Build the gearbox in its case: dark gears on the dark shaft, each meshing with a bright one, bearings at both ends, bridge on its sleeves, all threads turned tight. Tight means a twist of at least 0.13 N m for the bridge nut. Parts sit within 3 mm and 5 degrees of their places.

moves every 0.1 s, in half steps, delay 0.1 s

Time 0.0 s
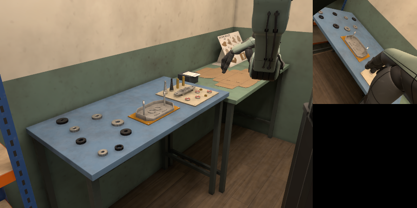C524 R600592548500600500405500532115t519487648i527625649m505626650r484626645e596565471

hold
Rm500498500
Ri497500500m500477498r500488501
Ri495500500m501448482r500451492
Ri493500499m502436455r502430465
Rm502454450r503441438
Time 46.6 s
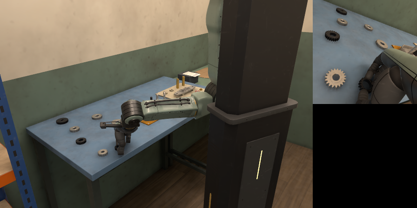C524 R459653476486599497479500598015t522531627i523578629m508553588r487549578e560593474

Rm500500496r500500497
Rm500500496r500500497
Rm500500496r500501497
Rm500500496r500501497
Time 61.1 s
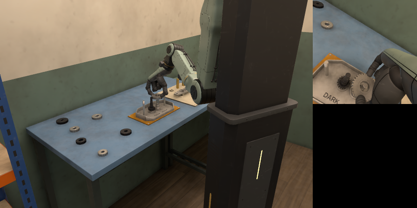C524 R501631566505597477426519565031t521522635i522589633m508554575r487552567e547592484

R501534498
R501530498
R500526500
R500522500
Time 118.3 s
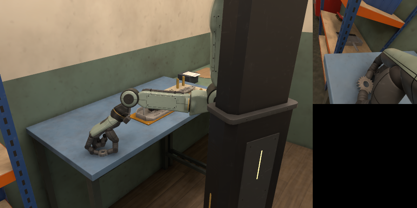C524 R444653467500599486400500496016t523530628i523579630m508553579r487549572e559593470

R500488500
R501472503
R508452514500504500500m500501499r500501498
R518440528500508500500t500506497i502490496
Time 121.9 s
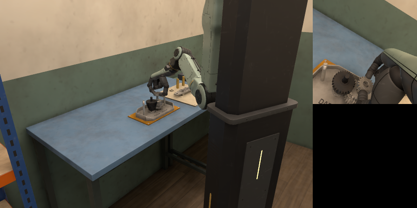C524 R501630566490599490427500568017t522530629i523580631m508555576r486552567e551593474

R500524500
R500522500
R500516500
R500510500
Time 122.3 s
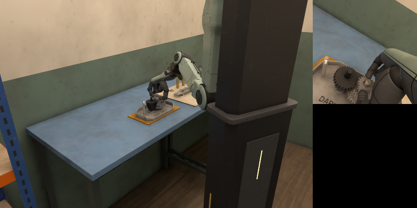C524 R501635566490599490427500568017t522530629i523579631m508555576r486552567e551593473

R500504500
hold
hold
Rt500507498i502489495
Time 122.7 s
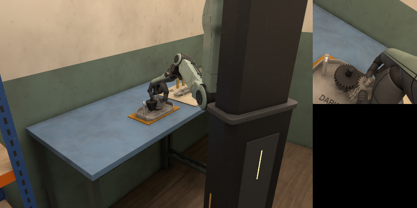C524 R501637566490599490426500568017t522530629i523580631m508555576r486552567e551593472

R500498500t500503499i501496499
Rt500499500i500500501
R500492500i500501500
R501476506t500499499
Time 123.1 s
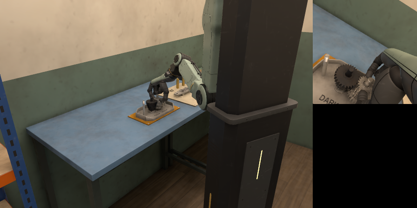C524 R501636566490599490427500568019t522530630i523581632m508555576r486552567e551593472

R505458515t500499500i500500499
R516456538498504499500t500497500i499502499
R527464562498506499500t500496500i499506500m500499506r500498505
R534472582498508499500t500498500m500499507r500499506
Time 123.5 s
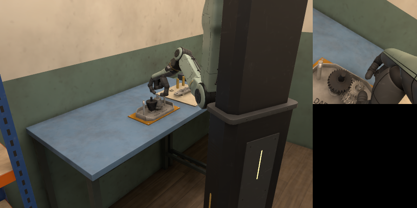C524 R502629570490599490427500569021t522528629i523582631m508555576r486552567e550593477

R537478592500510500500i500503500m500500507r500499506
R539484593500510500500m500500507r500499506
R541488594501510498500i500500499m500499506r500498505
R541490594501510498500m500499505r500498505
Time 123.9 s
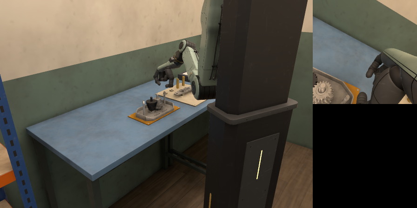C524 R509624587489599490432500573025t522526629i522587631m508554583r486550574e549591494

R539494595503510499500
R538496594503510499500
R538498594501512498500
R539502595503512499500
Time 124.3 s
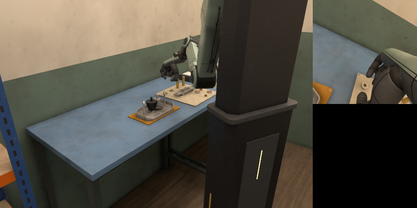C524 R519623610489599491438500578025t522526629i522587630m508553589r487548580e550585511

R539506593503510499500
R539508593503510499500
R539510593503510499500
R535516583503510499500
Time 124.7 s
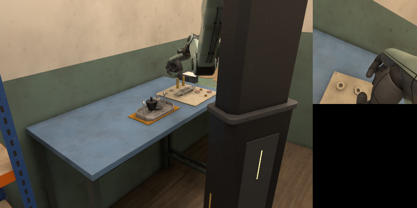C524 R528624631488599491444501583025t522526629i522587630m508553589r487548580e553576529

R529520570503510499500
R520524550
R513526532
R505518515
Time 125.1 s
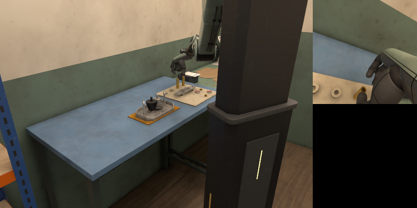C524 R534628647487599492449501586025t522526629i522587630m508553589r487548580e556564543

hold
R498502499
R499502497501502498500
hold
